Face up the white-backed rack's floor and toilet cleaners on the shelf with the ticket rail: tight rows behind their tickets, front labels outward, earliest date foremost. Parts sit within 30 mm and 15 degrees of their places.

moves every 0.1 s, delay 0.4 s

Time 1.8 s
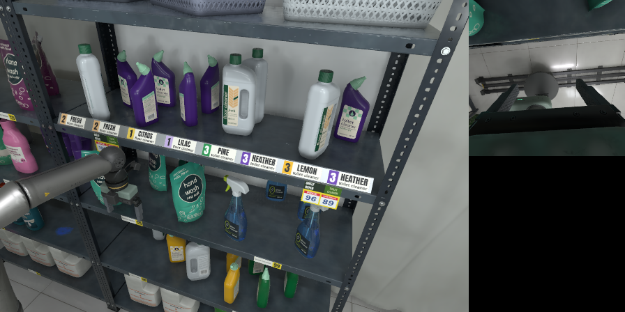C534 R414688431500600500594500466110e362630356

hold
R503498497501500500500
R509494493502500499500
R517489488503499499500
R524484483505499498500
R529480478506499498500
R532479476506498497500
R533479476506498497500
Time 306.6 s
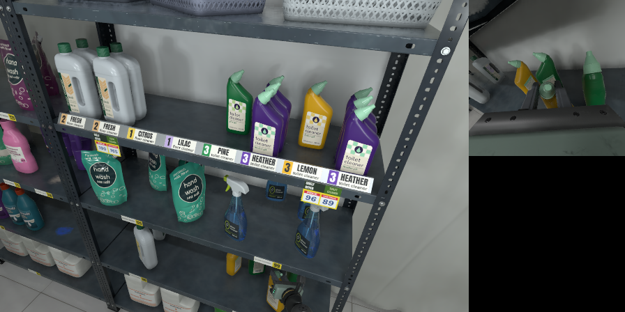C534 R554767433477529593594531513029e533718301

hold
hold
R500500500500500500522
hold
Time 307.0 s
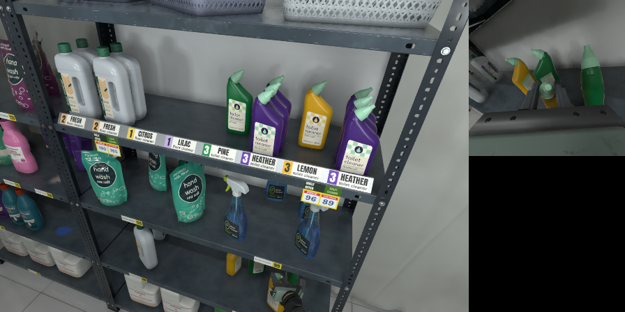C534 R554769433477529593594531514029e533718302

hold
hold
R500499500
R501496501e504493501
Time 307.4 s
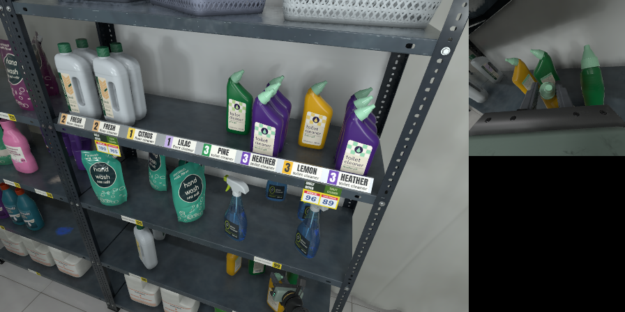C534 R554769433477529593594531514047e533718302

R502495497e504491498
R503495490
R504494482
R504493478
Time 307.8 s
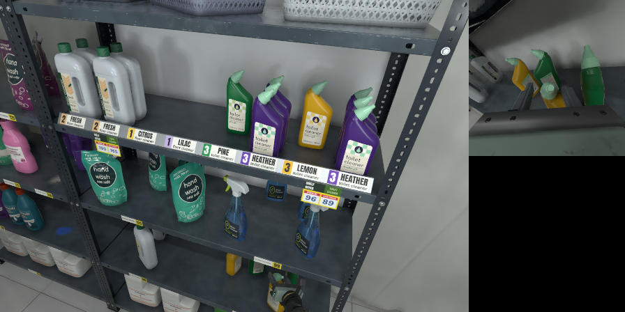C534 R554769433477529593594531514051e533718302

R504492480498501500500
R503491484493504501500
R502491488489508502500
R500492493488512503500
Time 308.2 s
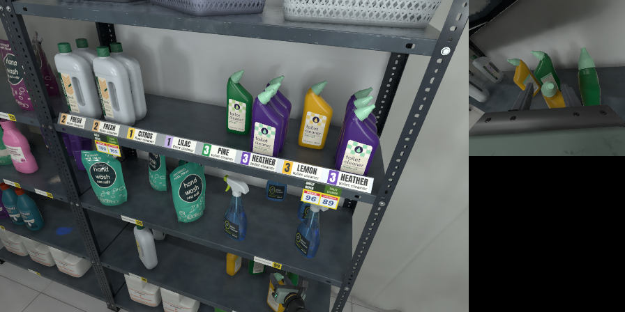C534 R556766429477529593594531513051e534715298

R500494497489514503500
R499495499490515504500
R497496500491515504500
R497497501492516504500
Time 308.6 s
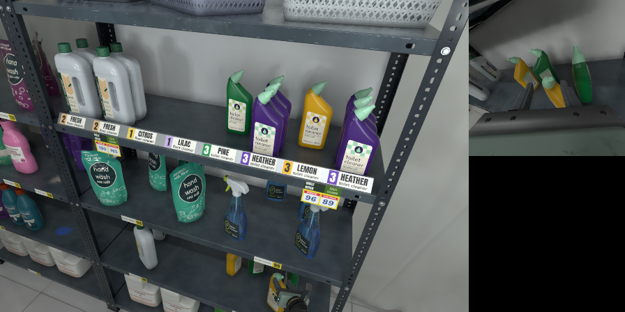C534 R557763422483538591594533504051e537703291

R497498503493517504500
R496498503495517504500
R495499502496517503500
R495500502497518503500
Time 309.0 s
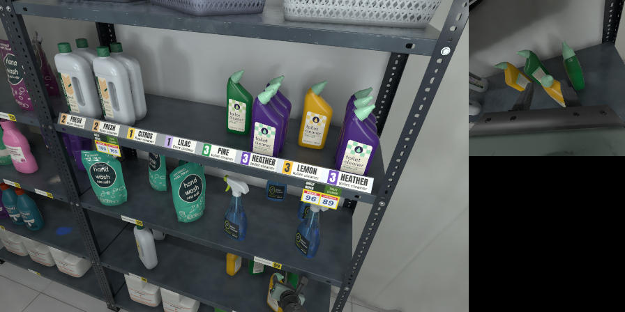C534 R557760421501551586590536477051e542683294

R495500504499518503500
R494500503501518502500e502507511
R493501503502518501500e502515509
R493501503503518500500e502523508
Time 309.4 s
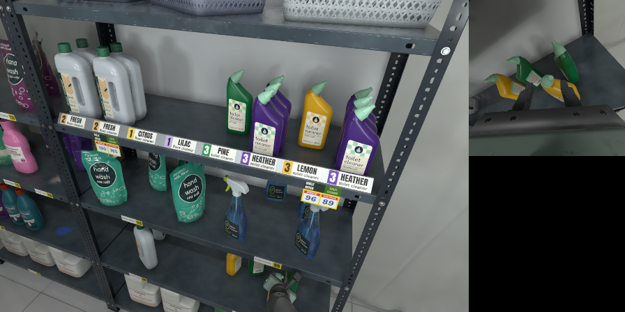C534 R555759421520559578579538451051e544669304

R493502503505518499500e501528509
R493503502506518498500e500532510
R492504501507517497500e498537510
R493504500508516495500e496539511
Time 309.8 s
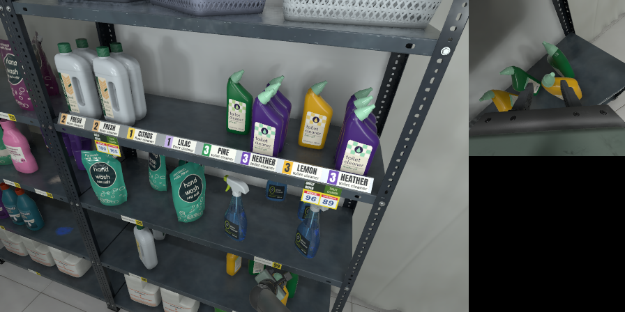C534 R552760423539560570560541432051e544671310

R493505500508515494500e494540513
R493506500508514493500
R493505499508511493511
R495503499506508495500e496515514
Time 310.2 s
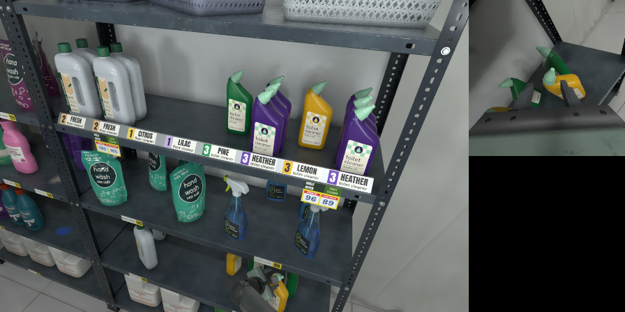C534 R549761423558553562541547422051e544685314

R497502499503505497500e498506512
hold
hold
hold
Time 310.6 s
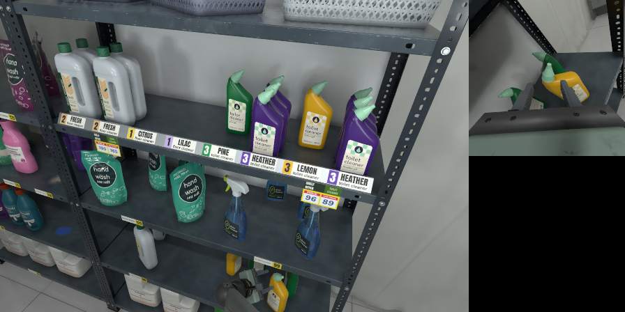C534 R545763423574539554529554421051e541701320

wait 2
R509502504
R519504509
R525507513
R526509514
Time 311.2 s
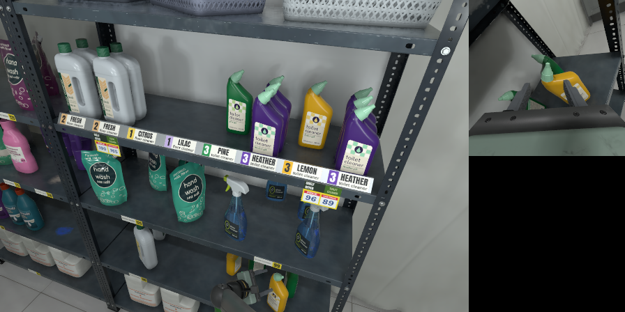C534 R545764423578536552527555421062e540703323

R522510512
R515509511
R508507507
R503504503
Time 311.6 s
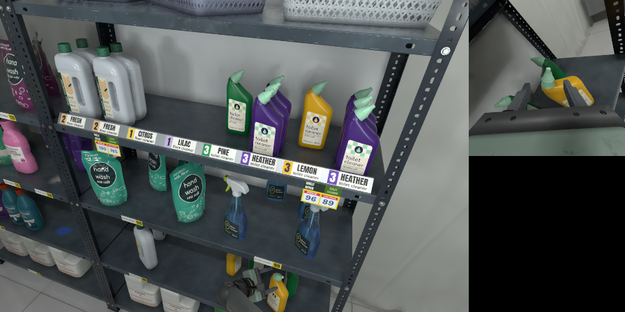C534 R552765427578536552527555421062e540702324

R500502502
hold
hold
R500500500500500500460
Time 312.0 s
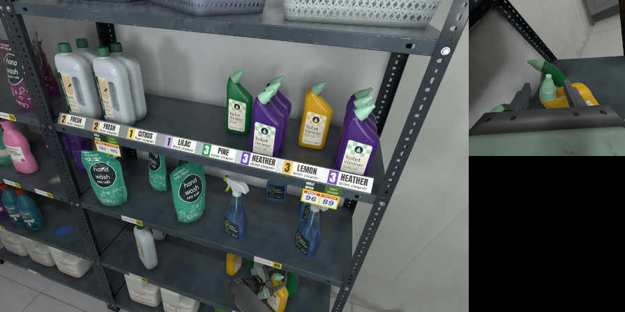C534 R559769432578536552527555421062e540702328

R500500500500500500460
R500500500500500500460
R500500500500500500490
R500499499500500500490
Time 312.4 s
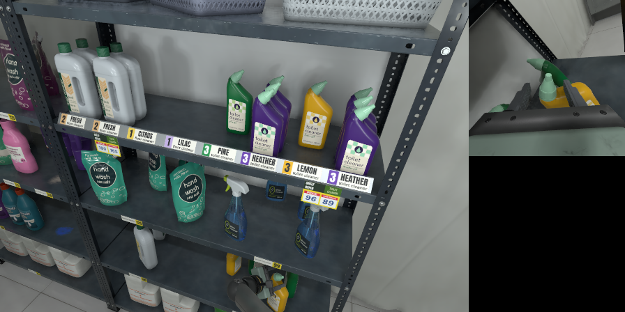C534 R559770432578536552527555421062e540703329

R500494499500499499490e501499496
R500489500e502495496
R500490500e501496499
R500495500
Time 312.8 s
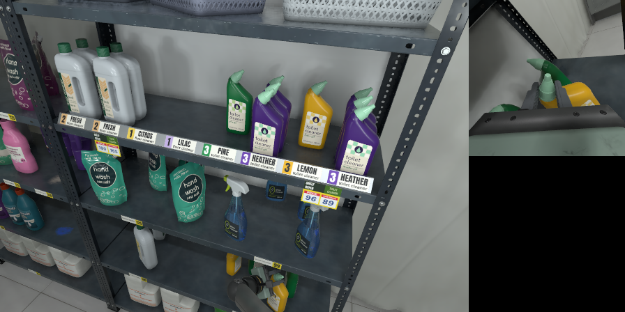C534 R559770432578536552527556421029e540703329

hold
R500498500
hold
hold
